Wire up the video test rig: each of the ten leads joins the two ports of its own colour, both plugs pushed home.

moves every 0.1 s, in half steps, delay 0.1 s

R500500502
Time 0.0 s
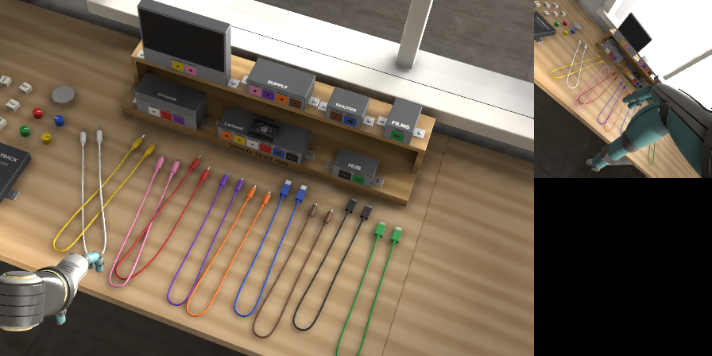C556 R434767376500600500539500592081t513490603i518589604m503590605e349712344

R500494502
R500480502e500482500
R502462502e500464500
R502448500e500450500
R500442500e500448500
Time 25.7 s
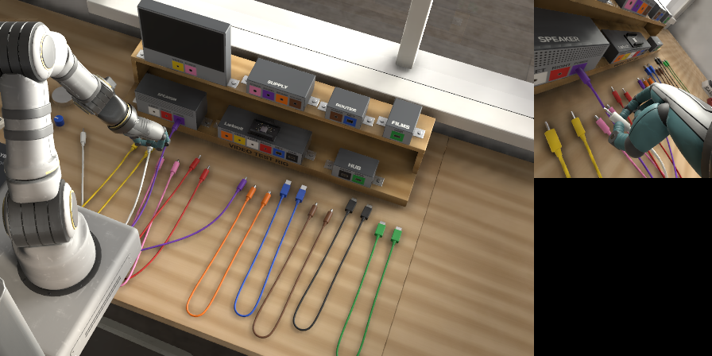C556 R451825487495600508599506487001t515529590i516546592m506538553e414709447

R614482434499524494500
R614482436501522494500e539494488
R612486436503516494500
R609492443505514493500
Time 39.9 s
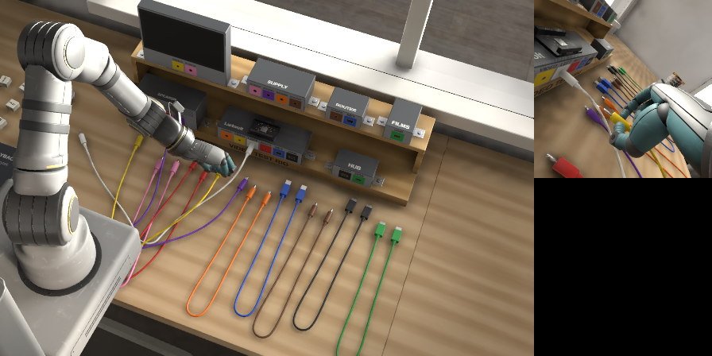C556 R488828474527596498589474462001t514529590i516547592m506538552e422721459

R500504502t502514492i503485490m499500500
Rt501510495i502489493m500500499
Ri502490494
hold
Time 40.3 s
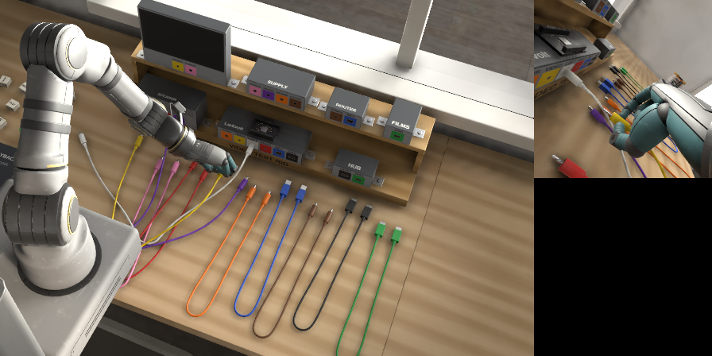C556 R488828474527596498589474462001t514528591i515547592m505538552e422721459

R505502508502498500500m500500501
R510508521
R514516537504496498500e514520515
R517520547504496498500e516528519
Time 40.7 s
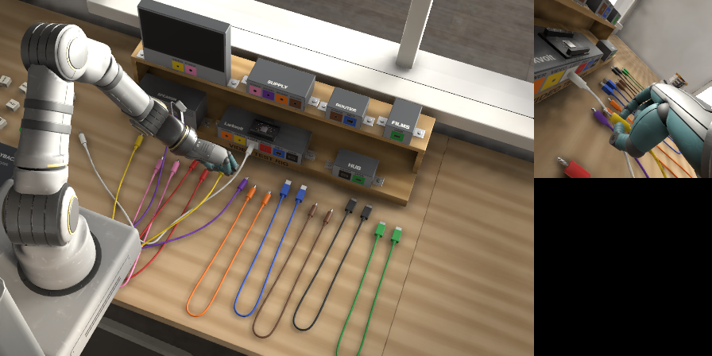C556 R489830477527596499589474463001t514528591i515547593m506538553e423723461

R519518552504496498500
R521512552504498500500i502489493
R519506546
R516502537t501512494i502488492
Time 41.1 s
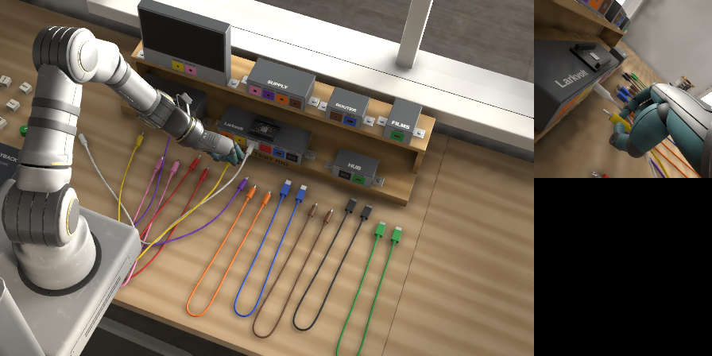C556 R492832486528596502590474464001t514528591i517547593m505538553e425728464

R510500523t502511495i501489493
Rt502510495
hold
hold
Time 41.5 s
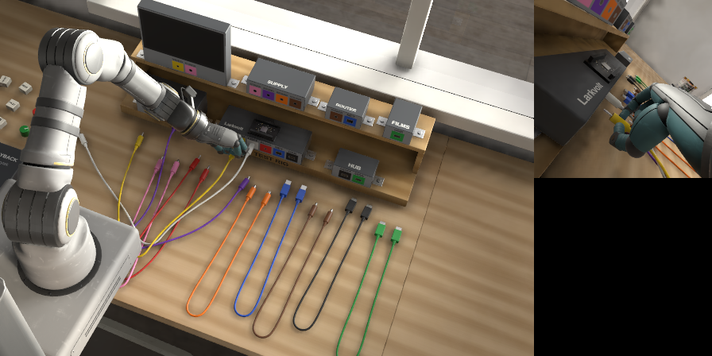C556 R494832489528596502590474464001t514528591i515547593m505538553e426729464

R502500504t501510495
R503500510
R505500512
R505500512
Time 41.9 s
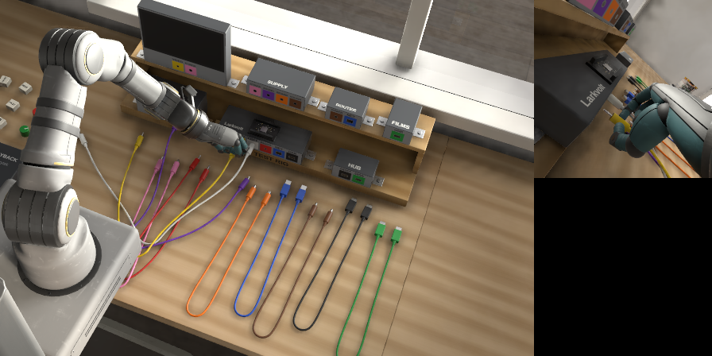C556 R494832491528596502590474464001t514528591i515547593m505538553e427729464

R505500512
R505500512
hold
Rt502511495
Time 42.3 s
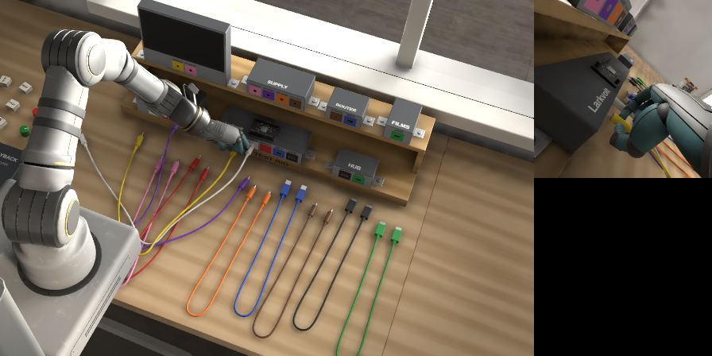C556 R495833492528596502590474464001t513528591i515547593m505538553e427730465

R501500506t503513493i503487491
Rt503515492i503485490
Rt504517491i504484488
Rt504519489i504481486
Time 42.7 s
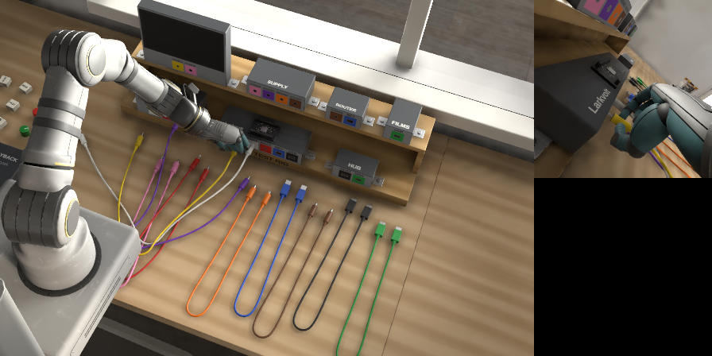C556 R495832492528596502590474464001t512529590i516547593m505538553e427730465

R498500500t504520488i504481485
R497500494
R495500488
R494498484t504516491i504483488
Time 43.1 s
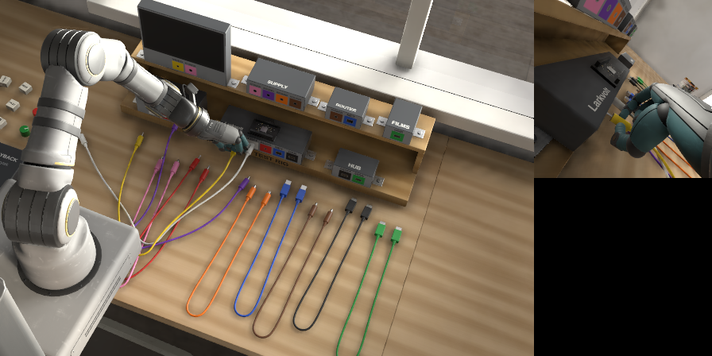C556 R494833492528596502590474464001t512529590i516547593m505538553e427730465

R497498486t503512494i502487492m500500499
Rt503509495i502489493
hold
hold
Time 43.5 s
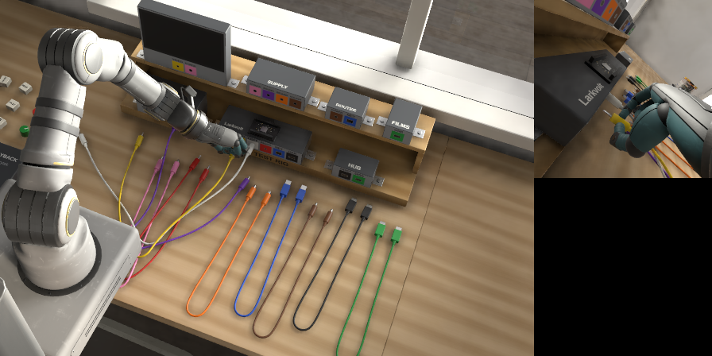C556 R494832490528596502590474464001t514529591i516547593m506538552e426729464

hold
R504500504
R507500507
R507500509
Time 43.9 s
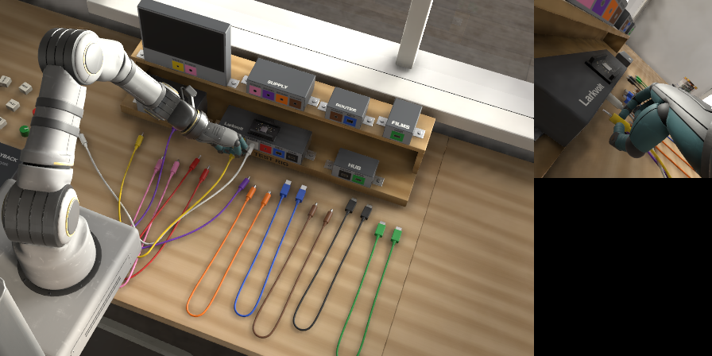C556 R494832490528596502590474464001t514528591i516546593m506538552e426729464

R507500511
R505498512
R505498512
hold
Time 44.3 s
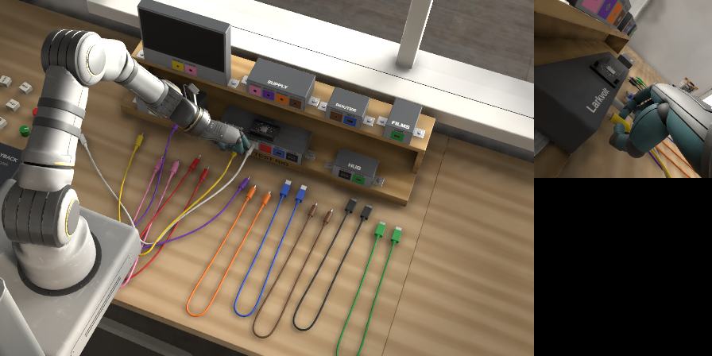C556 R495832492528596502590474464001t514528591i516546593m506538552e427730465

Rt502512494i502488492m500500501
Rt503514493i502486491
Rt503516491i503485489
Rt504518490i504483487
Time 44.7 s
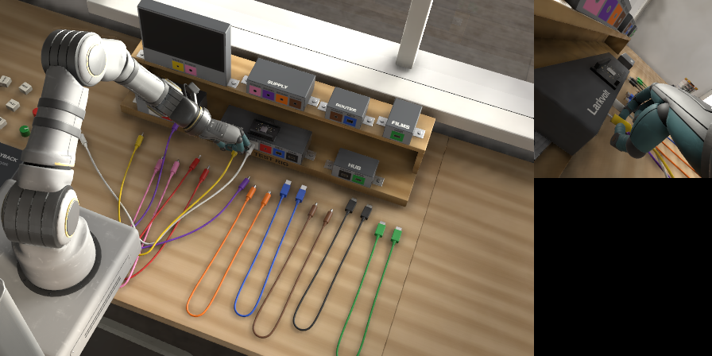C556 R495832492528596502590474464001t513528590i516547593m505538553e427730465

Rt504520488i504481485
R501502508t505520488
R501502510
hold
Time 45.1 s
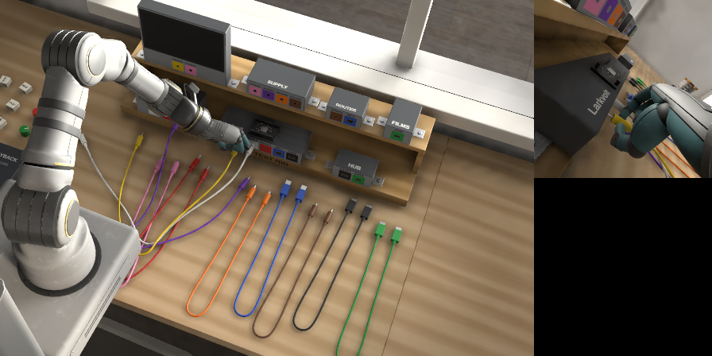C556 R495832492528596502590474464001t512529590i515547593m505538553e427730465

hold
R500500504
R498500496
R495500488
R496500482
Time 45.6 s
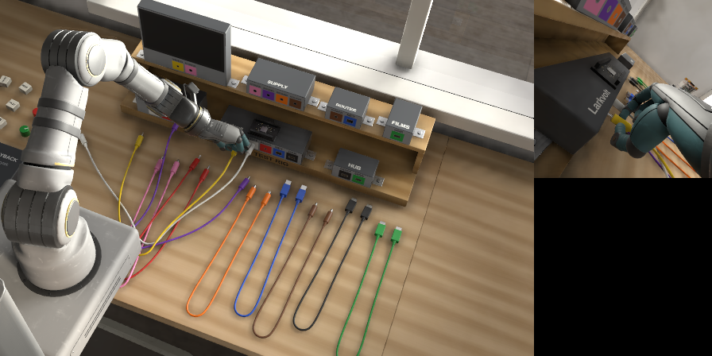C556 R494832492528596502590474464001t513529590i516546593m505538553e427730465

Rt503516491i504484488
R499498492t502512494i502488492m500500499
Rt502510495i502490493
hold
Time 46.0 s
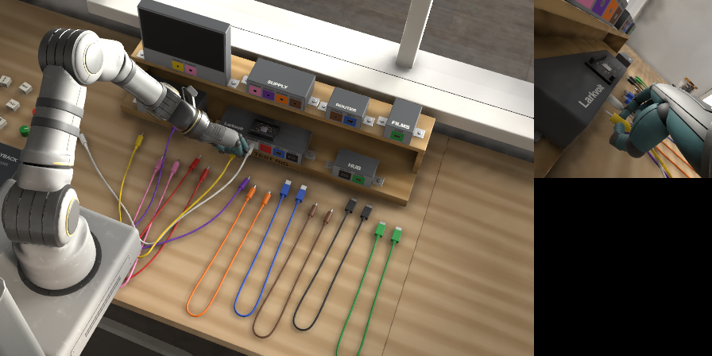C556 R494832490528596502590474464001t514529591i516546593m505538553e426729464

hold
R500500504
R501500508
R501498512
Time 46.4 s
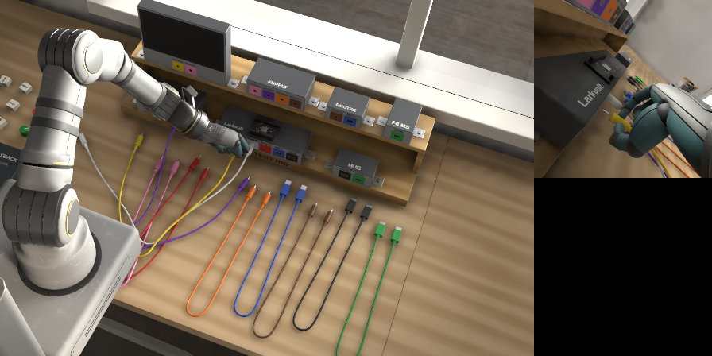C556 R494832490528596502590474464001t514528591i517547593m506538552e426729464

R503498512
R503498512
R505500510
hold
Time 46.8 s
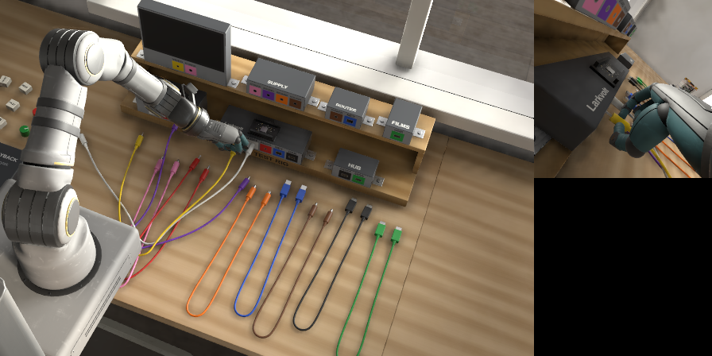C556 R494832492528596502590474464001t514528591i517547592m506538552e427730465

R503500506
hold
Rt502511495i501489493m500500501
Rt502513493i501487491
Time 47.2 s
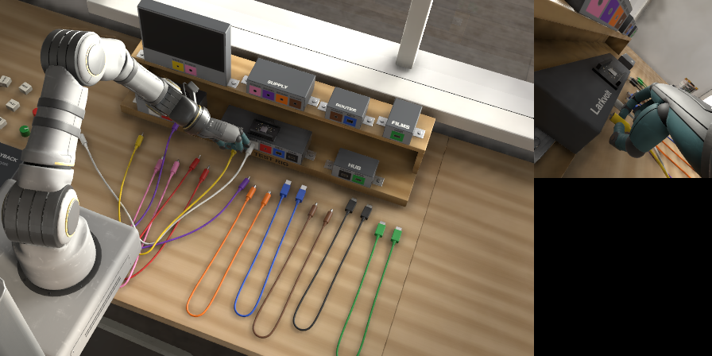C556 R494832493528596502590474464001t514528591i517547592m506538552e427730465

Rt503517491i503484489
R499502506t502515492i502485490
R497502514t502513493i502487491
R496504520t503515492i503485490
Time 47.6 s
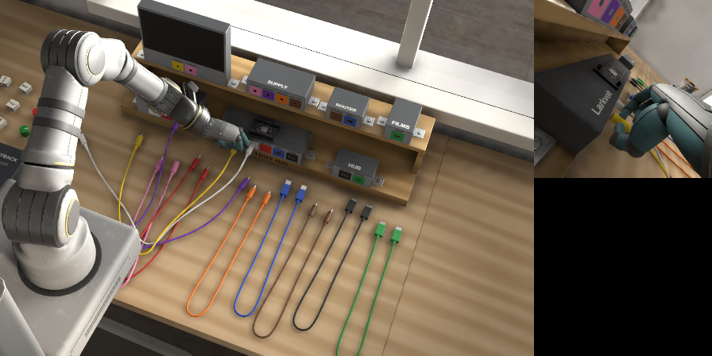C556 R494832493528596502590474464001t514529591i516547592m505538553e427731465

R496504524t503517490i503483488
R497504528t503519488i504481486
R497504532t504521486i505479483
R497504532t505523484i506477481
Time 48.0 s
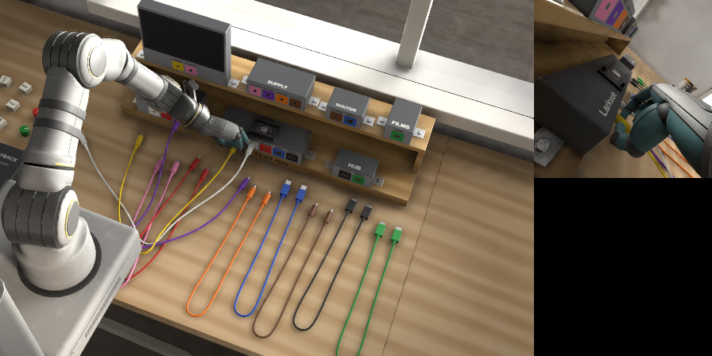C556 R494833495529596502589474463001t513529590i515547593m505538553e427732465

Rt505524482i506475478
R492504521
Ri507474478
hold
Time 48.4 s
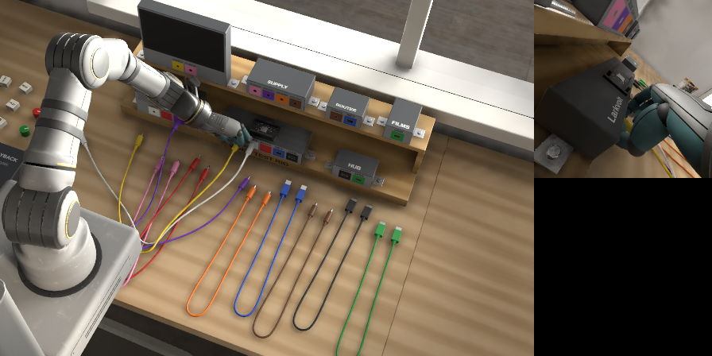C556 R495833497529596502589474463000t513532590i515549593m505538553e428733466

R491504515t506524479i507472474
R495502509t507526477i508470472
R500500500500500500500t506522482i507474478
R502498498t502509495i502487494
Rt500499500i500500501
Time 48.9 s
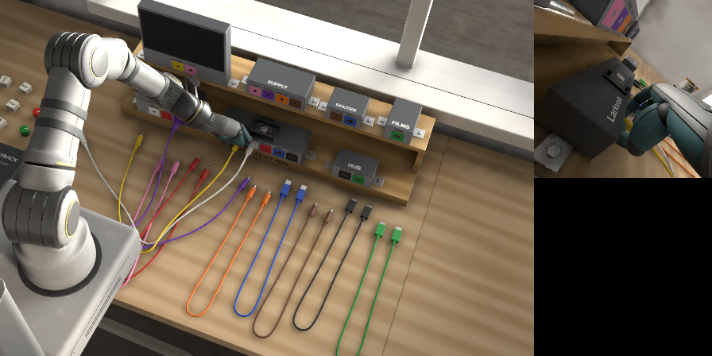C556 R495832497529596502589474462000t514532590i515549593m505538553e428732466

Rt499499500i500501501
Rt499498500i499502500
Ri500502499
Rt500495500i499504499m500500501
Rt501492500i500507498m500499504
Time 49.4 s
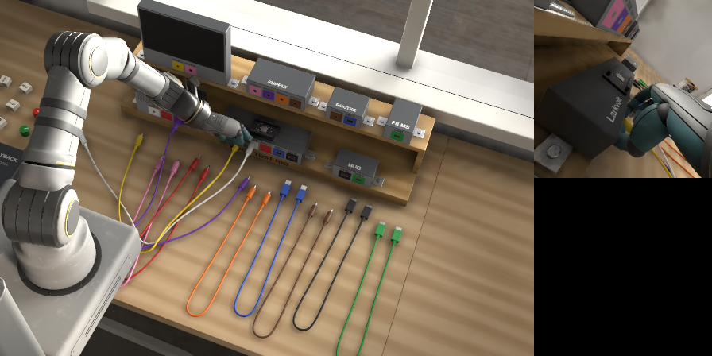C556 R495832497529596502589474463004t513529591i515553593m505538553e428732466

Rt501493500i499505499m500498506
Rt501496500i500502499m500499506
R500498498i500499500m500500505
R497488490m500500504
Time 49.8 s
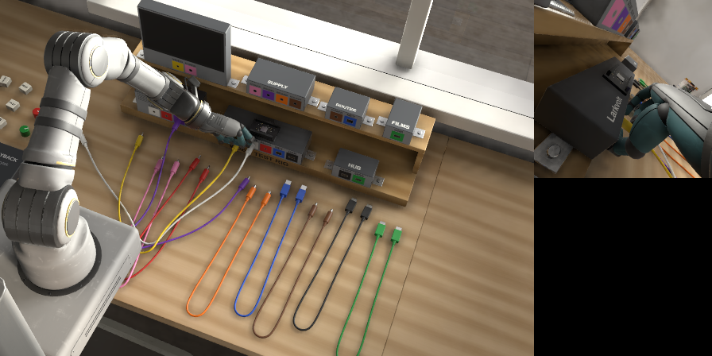C556 R495832497529596502589474463012t514522591i514557592m505536559e428732466

R494476480
R488466465
R483460451
R478458442
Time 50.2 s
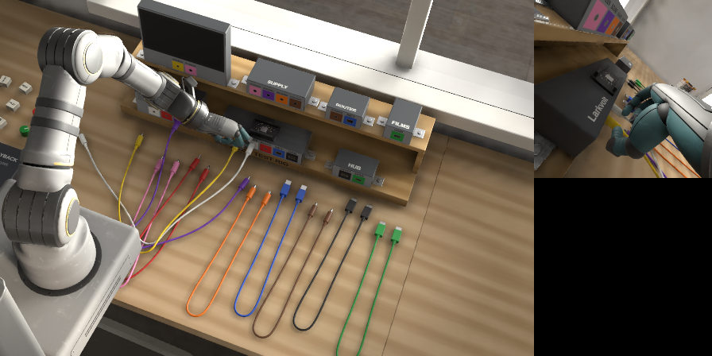C556 R493828492529596502589474463012t514522591i514556592m505536562e426728464

R478462440e486448463
R481470448
R486478459
R492486477
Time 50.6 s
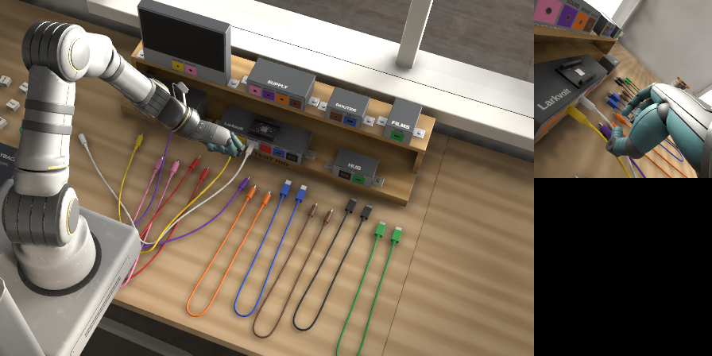C556 R489821482529596502589474463012t514522591i514556592m505536562e423718456

hold
R500498498
hold
hold
R486504501501500506500
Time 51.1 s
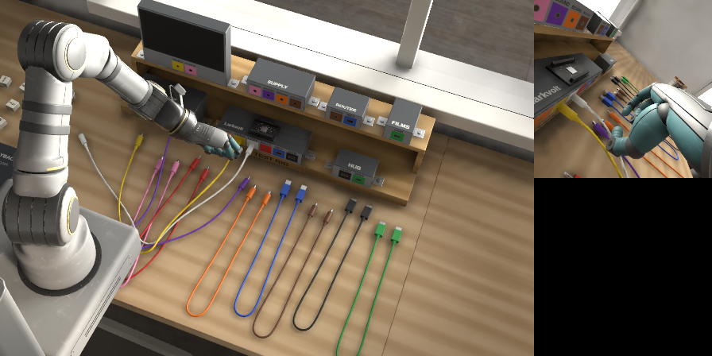C556 R489820480529596502589474463012t514522591i514556592m505536562e422717455

R468510503503500510500
R440510506506500518500
R420506506509500525500
R404500508509500531500
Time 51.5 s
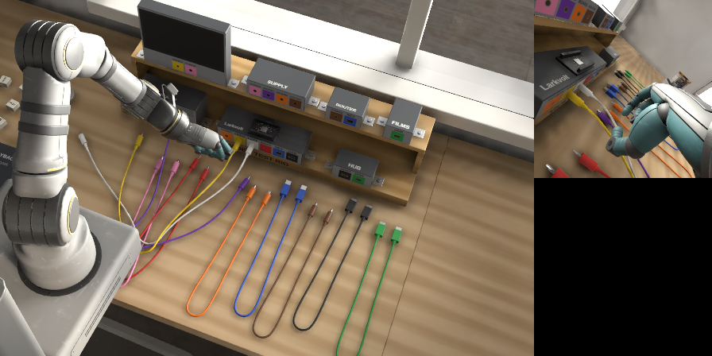C556 R481822481522598504591482462012t514522591i514556592m505536562e422715454

R402498506509498531500
R414516505509498527500
R434536505506498521500
R460548502504500516500
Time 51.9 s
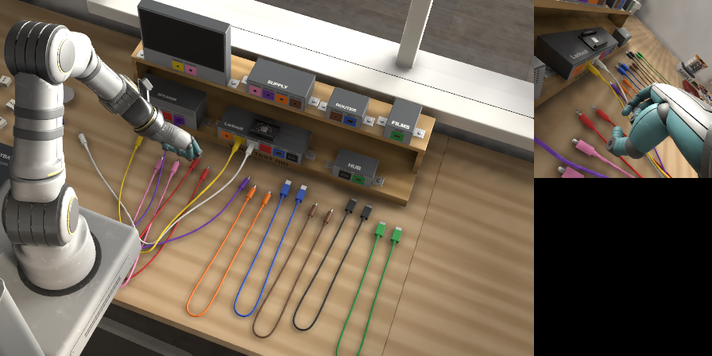C556 R464824482504599510593500463012t514522591i514556592m505536562e420710448

R480546502
R494530501
hold
hold
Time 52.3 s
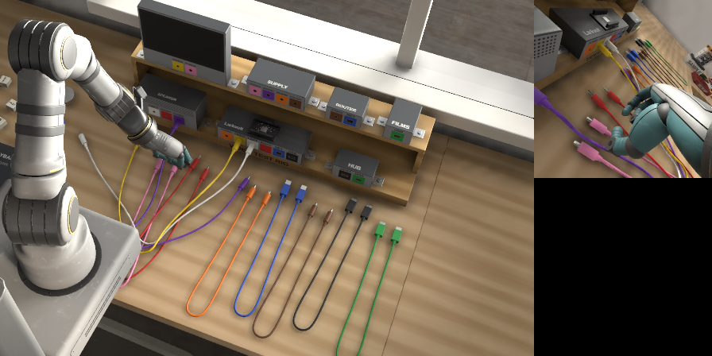C556 R460831483499599511593505463012t514522591i514556592m505536562e420713452

hold
R505508506500506500500
R507520509500512500500
R507532513500518500500
R507538513500518500500
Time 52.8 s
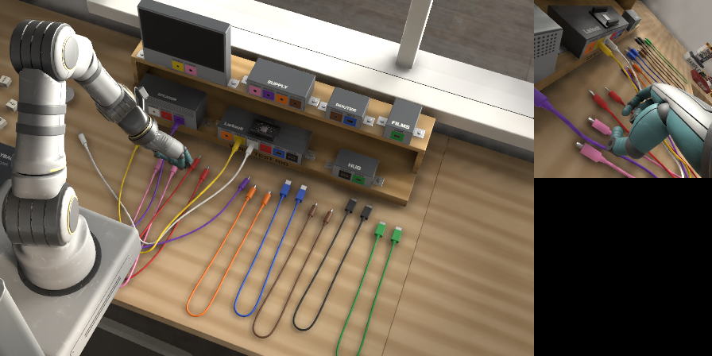C556 R461833484500599511591505458012t514522591i514556592m505536562e421716455

R505538510
R503534506
R500528502
R500522500
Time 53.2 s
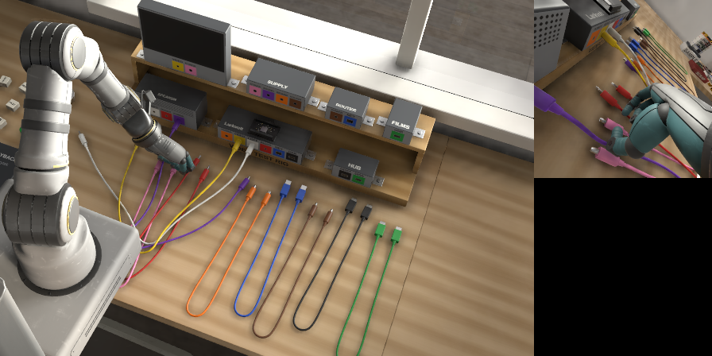C556 R461839485500599511588505452012t514522591i514556592m505536562e421721459

R502514500
R502506500
Rt500503500i500497500
Rt501505500i501495500
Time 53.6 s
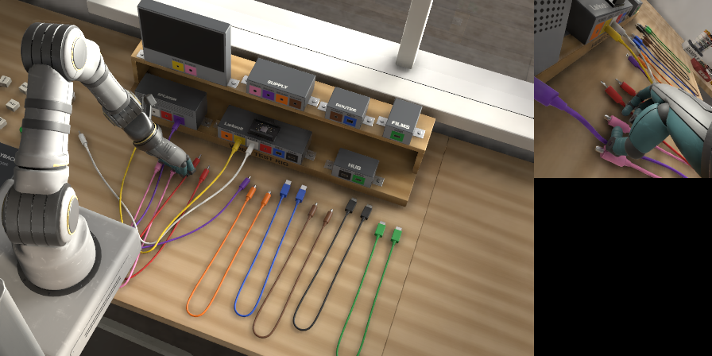C556 R461842485500599512588505452012t514522591i514556592m505536562e421723461

Ri501495500
Rt500503500i501495500
Ri501495500
Rt499502500i500495500
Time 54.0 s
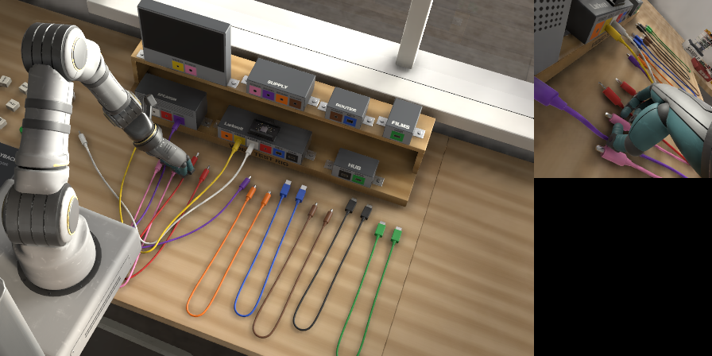C556 R461842485500599512588506452005t515526591i515551592m505536562e421723461

Ri500495500
Rt500502499i500496498
Rt501510494i502489493m500500498
Rt502518490i504483488m500500497
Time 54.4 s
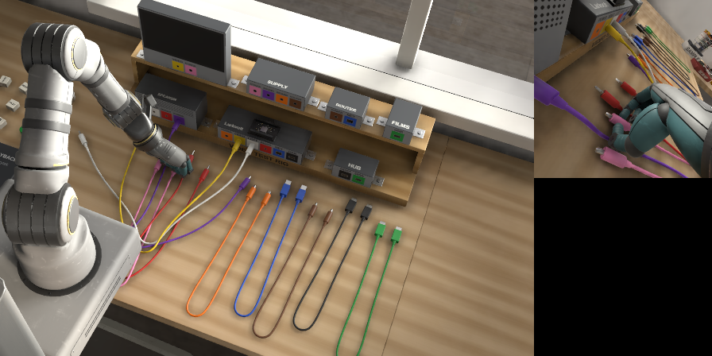C556 R461842485500599511588505452002t515527591i515548592m506536562e421723461

Rt502519489i503482487
R500502500t502519489m500500497
R500504500m500500497
Rt502519489
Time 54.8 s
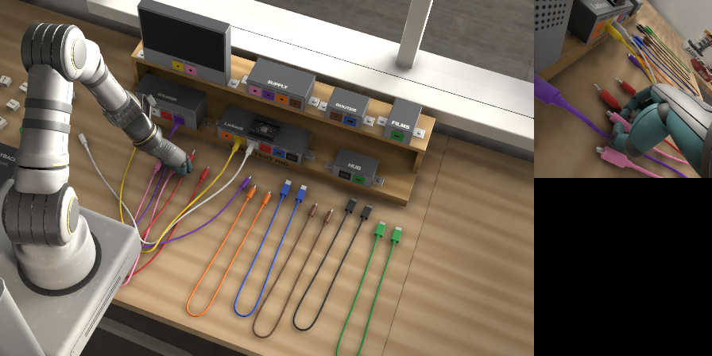C556 R461842485500599511588505453000t515528590i516546591m506536559e421723461

Ri504482487m500500497
hold
hold
R502484498t502519488i504481486m500500498
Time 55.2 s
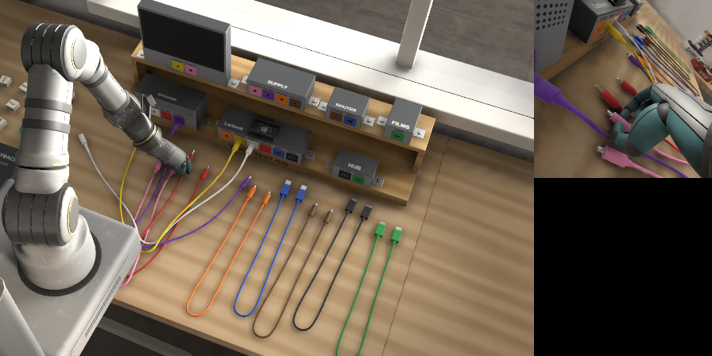C556 R461842486501599511588505453000t515529590i516546592m506536555e421724461

R504462498500500502500e514468475
R514436501501494506500
R524424502499488510500
R544426502498482516500m500501499
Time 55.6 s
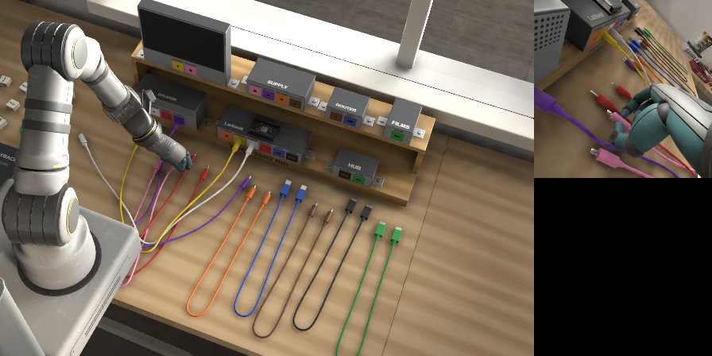C556 R462837485499599511588506454000t515529590i516546592m506536554e423719458

R562434500498480520500
R581432502502486518500
R589426503503492514500
R593420507505498512500
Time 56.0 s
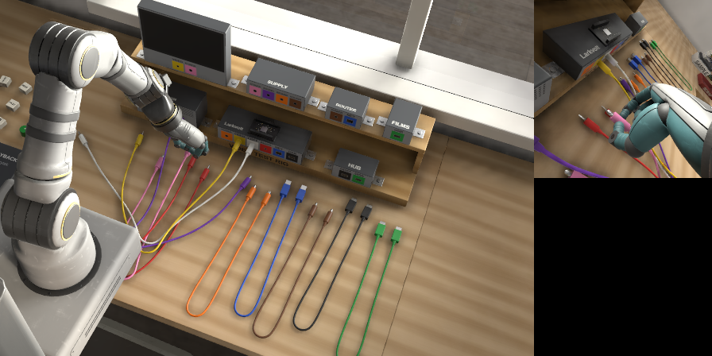C556 R473822486486598511592517464001t515529590i516546592m506537553e432709444

R592418511507500511500
R584424518513502511500
R573438523517504512500
R555466527515504511500
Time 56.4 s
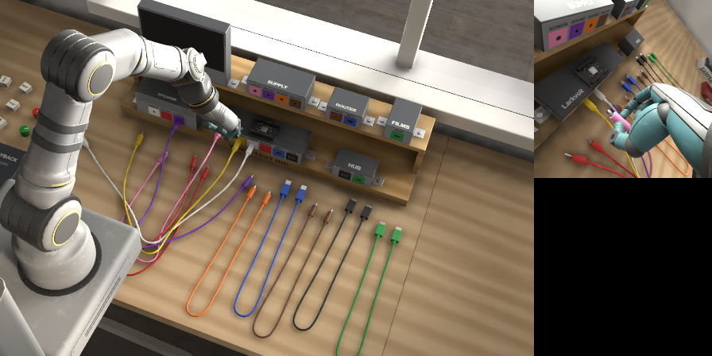C556 R487809488480597515590524464001t515529590i516546592m506537553e437707439

R537494528511502507500
R520506520
R507506511
hold
